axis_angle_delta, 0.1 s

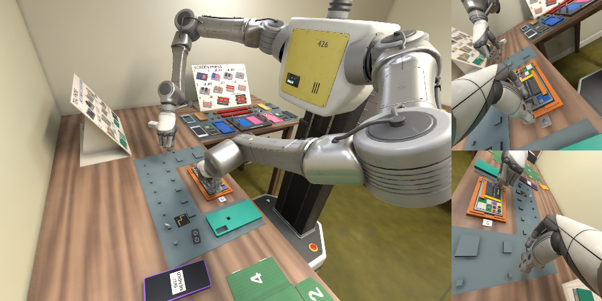R 546 -240 52, 0 0 -100, 50 87 0, 4, tips 17 36 122, 18 66 124, 7 47 79, -11 43 71. L 481 25 35, -14 -2 -99, -3 100 -1, 8, tips 17 -33 122, 18 -69 124, 7 -47 80, -11 -43 71. Base. Camera 744 495 528, -45 -71 -54, -86 50 7

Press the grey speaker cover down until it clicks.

right position: 0.0 0.0 0.0; gripper: 0.5; thumb: 0.0 -0.1 0.0; index: 0.0 0.0 0.0; middle: 0.0 0.0 -0.1; ring: 0.0 0.0 0.0
left position: 0.1 0.1 -0.2; rotation: 0.77 -0.63 -0.06 0.5; gripper: 0.3; thumb: 0.1 -0.5 0.0; index: 0.0 0.5 0.0; middle: 0.0 0.0 0.0; ring: 0.0 0.0 0.0
base: 0.0 0.0 0.0
